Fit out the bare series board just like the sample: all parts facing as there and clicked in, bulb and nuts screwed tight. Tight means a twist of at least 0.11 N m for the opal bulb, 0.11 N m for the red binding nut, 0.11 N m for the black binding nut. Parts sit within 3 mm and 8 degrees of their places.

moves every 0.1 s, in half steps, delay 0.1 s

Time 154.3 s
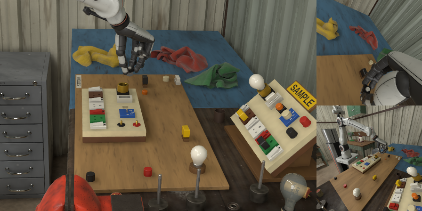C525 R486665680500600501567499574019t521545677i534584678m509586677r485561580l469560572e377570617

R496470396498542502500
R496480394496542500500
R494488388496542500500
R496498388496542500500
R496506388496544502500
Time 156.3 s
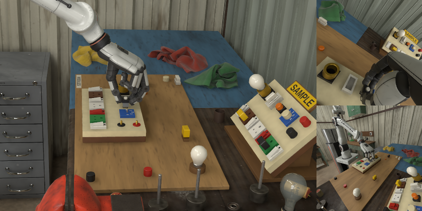C525 R485673631501600500600499506019t521545677i534584678m509586677r485561580l469560572e359566608

R500508500
R500508500
R498506500
R498506500
R500506498
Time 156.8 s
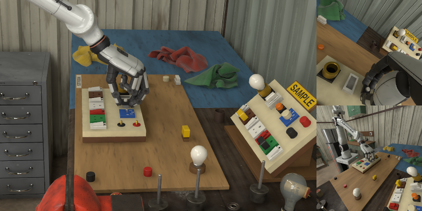C525 R485675631501600499600499506019t522545677i534584678m509586677r485561580l469560572e360566608

hold
hold
Rt502514496i499492498m499495499
Rt501507498i499496499m500498499
Rt500499500i499500500m501500500
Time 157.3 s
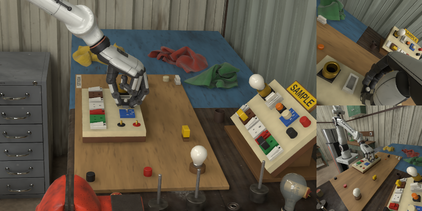C525 R485675631501600499600499506019t522545677i534584678m509586678r485561580l469560572e360566608

Ri500501500m500501500
Rt500499500i500502500m500502500
Rt500499500i500502500m500503500
Rt500497500i500503500m500503500
Rt500492500i500510500m500508500r500497504l500500503
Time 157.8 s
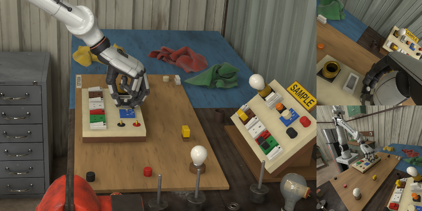C525 R485676631501600499600499506024t521542677i533587679m509589678r485561580l469560572e360566608

Rt500493500r500497509l501497507
Rt500496500r500500507l502495506
Rr500499504l501498506
Rr500500503l500501504
Rr500500503l500501504
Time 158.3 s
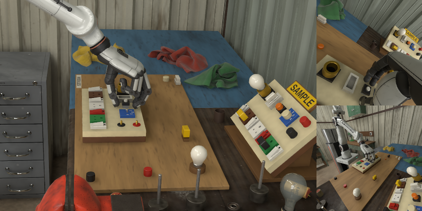C525 R485676631501600499600499506040t521535677i534596679m509596678r486558588l469556581e360566608

R500492498r500500503
R500484498r500500503
R500480498500500502500t500502500l501499501
R502478500r500499502
R504478500502500502500t500501500
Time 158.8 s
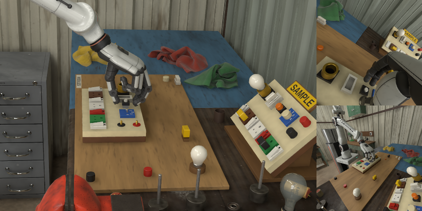C525 R486673631501600499600500506039t521536677i534596679m509596678r486558593l470556584e359566608

R504478500
R502486500
R502492500
hold
hold
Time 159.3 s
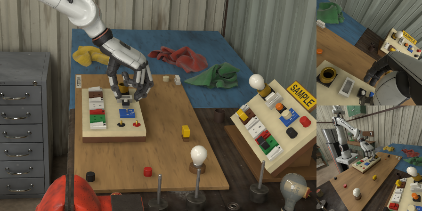C525 R487669631500600500600500506038t521537677i534596679m509596678r486557594l470555584e359566608

Rt500501500i500497499
Rt500505500i500493499m500495500
Ri500494500
R500500500t500505500i500496500m500495500
Rt500504500i500495500m500495500
Rt500504500i500495500m500495500
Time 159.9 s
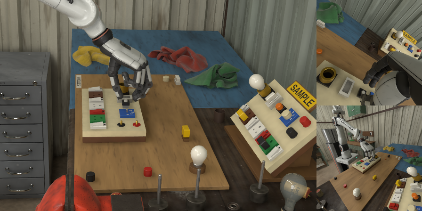C525 R487669631500600500600500506026t522542677i534589678m509591678r486557594l470555584e359566608

Rt500504500i500495500m500495500
Rt500505500i500495500m500495500
Rt500505500i500495500m500495500
Rt500505500i500495500m500495500
Rt500505500i500495500m500495500
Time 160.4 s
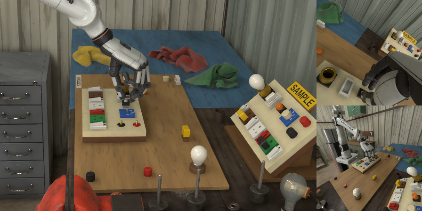C525 R487669631500600500600500506011t522550677i534581678m509582678r486557594l470555584e359566608

Rt500505500i500495500m500495500
Rt499505500i500494500m500495500
Rt499505500i500496500m500495500
Rt500505500
Rt501505499i499497499m499498499r500500499
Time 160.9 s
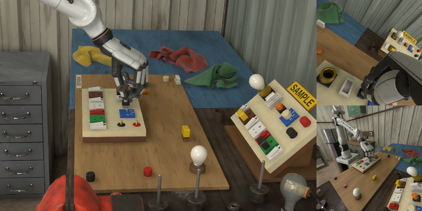C525 R487669631500600500600500506000t521557677i534573678m509574678r486557594l470555584e359566608

R498500500t501509497i499495498m499495498r500501496l500501497
Rt501512495i498494497m499494497r500500496l501500496
R498502498t502515494i498493497m500492496r500500496l501501496
R498506498t502516494i498493497r500500496l501501496
R498512498r500501496
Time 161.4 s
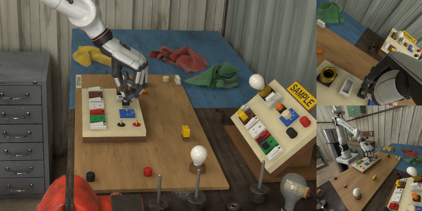C525 R486669631500600500600500506000t521560676i533572678m509572677r486557589l470556580e359566608

R498520500r500501496l500501497
R500526500r500501496l500501497
R500526500r500501496l500501497
R498534498r500501496l500501497
R498532498r500501497l500501497
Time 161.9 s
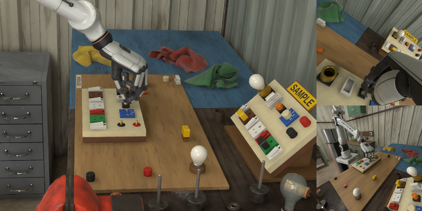C525 R487672631500600500600500506000t521560676i533572677m509572677r486558582l469558575e360566608

Rr499502498
hold
Rr499502499
hold
R500516500
R500494500
R500486502500494500500
